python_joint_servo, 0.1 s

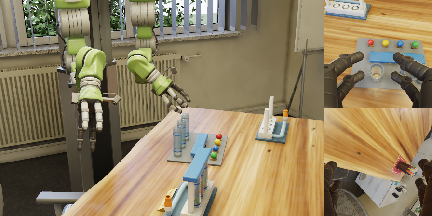R joints 30 -11 71 65 140 96 149, 556 -526 236, 50 -50 -71, 66 -30 68, 126, tips 18 -74 147, 18 74 147, -18 74 147, -18 -74 147. L joints -51 -24 58 86 86 129 -75, 454 23 163, 64 35 -68, 48 -88 0, 46, tips 18 31 147, 18 -31 147, -18 -31 147, -18 31 147. Torso joints 650. Base. Camera 1360 -1113 652, -63 70 -33, 75 66 -3
right.servo_j([0.523, -0.195, 1.235, 1.129, 2.444, 1.681, 2.592])
right.gripper.move(0.126)
right.move_thumb(0.018, -0.074, 0.147)
right.move_index(0.018, 0.074, 0.147)
right.move_middle(-0.018, 0.074, 0.147)
right.move_ring(-0.018, -0.074, 0.147)
left.servo_j([-0.891, -0.427, 1.005, 1.506, 1.507, 2.248, -1.304])
left.gripper.move(0.046)
left.move_thumb(0.018, 0.031, 0.147)
left.move_index(0.018, -0.031, 0.147)
left.move_middle(-0.018, -0.031, 0.147)
left.move_ring(-0.018, 0.031, 0.147)
torso.move(0.650)
base.move(0.000, 0.000, 0.000)

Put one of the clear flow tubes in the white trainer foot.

left.servo_j([-0.862, -0.415, 0.947, 1.510, 1.562, 2.182, -1.244])
left.gripper.move(0.047)
left.move_thumb(0.018, 0.032, 0.147)
